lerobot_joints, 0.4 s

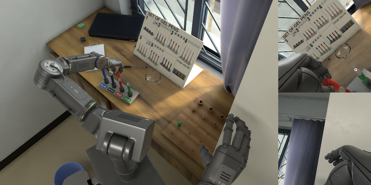R joints 54 143 14 123 -6 22 -153, 235 -120 1640, 53 74 -42, 65 -3 76, 81, tips 13 -10 103, 18 89 104, 3 90 105, -11 90 102, -24 88 86. L joints 49 124 -85 107 110 -19 -7, 275 612 1065, 0 0 -100, -95 -31 0, 12, tips 13 -26 105, 20 -50 105, 5 -50 106, -8 -34 53, -18 -33 48. Torso joints 842. Base. Camera 5 -276 2165, 22 53 -82, 87 -49 -8
{"right_j1.pos": 54.4, "right_j2.pos": 143.1, "right_j3.pos": 14.2, "right_j4.pos": 123.1, "right_j5.pos": -6.0, "right_j6.pos": 21.5, "right_j7.pos": -153.1, "right_grip.pos": 100, "right_thumb_x.pos": 12.6, "right_thumb_y.pos": -10.4, "right_thumb_z.pos": 103.3, "right_index_x.pos": 17.7, "right_index_y.pos": 89.0, "right_index_z.pos": 104.3, "right_middle_x.pos": 3.3, "right_middle_y.pos": 89.6, "right_middle_z.pos": 105.3, "right_ring_x.pos": -10.5, "right_ring_y.pos": 89.9, "right_ring_z.pos": 102.2, "right_little_x.pos": -23.7, "right_little_y.pos": 87.9, "right_little_z.pos": 85.8, "left_j1.pos": 48.8, "left_j2.pos": 124.0, "left_j3.pos": -85.1, "left_j4.pos": 107.0, "left_j5.pos": 110.0, "left_j6.pos": -18.6, "left_j7.pos": -7.1, "left_grip.pos": 15, "left_thumb_x.pos": 13.5, "left_thumb_y.pos": -25.5, "left_thumb_z.pos": 104.9, "left_index_x.pos": 20.1, "left_index_y.pos": -50.3, "left_index_z.pos": 105.3, "left_middle_x.pos": 4.9, "left_middle_y.pos": -49.7, "left_middle_z.pos": 106.2, "left_ring_x.pos": -8.0, "left_ring_y.pos": -34.3, "left_ring_z.pos": 53.2, "left_little_x.pos": -18.1, "left_little_y.pos": -33.0, "left_little_z.pos": 47.9, "t1.pos": 841.8, "forward.pos": 0.0, "left.pos": 0.0, "turn_left.pos": 0.0}

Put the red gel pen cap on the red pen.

{"right_j1.pos": 54.4, "right_j2.pos": 143.1, "right_j3.pos": 14.2, "right_j4.pos": 123.1, "right_j5.pos": -6.0, "right_j6.pos": 21.6, "right_j7.pos": -153.1, "right_grip.pos": 100, "right_thumb_x.pos": 12.5, "right_thumb_y.pos": -10.3, "right_thumb_z.pos": 103.3, "right_index_x.pos": 17.8, "right_index_y.pos": 89.0, "right_index_z.pos": 104.3, "right_middle_x.pos": 3.3, "right_middle_y.pos": 89.6, "right_middle_z.pos": 105.3, "right_ring_x.pos": -10.6, "right_ring_y.pos": 89.9, "right_ring_z.pos": 102.2, "right_little_x.pos": -23.7, "right_little_y.pos": 87.8, "right_little_z.pos": 85.8, "left_j1.pos": 38.9, "left_j2.pos": 121.6, "left_j3.pos": -83.9, "left_j4.pos": 107.2, "left_j5.pos": 101.1, "left_j6.pos": -10.3, "left_j7.pos": 3.0, "left_grip.pos": 0, "left_thumb_x.pos": 12.9, "left_thumb_y.pos": -29.3, "left_thumb_z.pos": 104.2, "left_index_x.pos": 20.2, "left_index_y.pos": -48.3, "left_index_z.pos": 105.0, "left_middle_x.pos": 4.8, "left_middle_y.pos": -47.3, "left_middle_z.pos": 105.3, "left_ring_x.pos": -8.1, "left_ring_y.pos": -34.5, "left_ring_z.pos": 53.2, "left_little_x.pos": -17.9, "left_little_y.pos": -33.0, "left_little_z.pos": 48.4, "t1.pos": 841.8, "forward.pos": 0.1, "left.pos": 0.0, "turn_left.pos": 0.0}
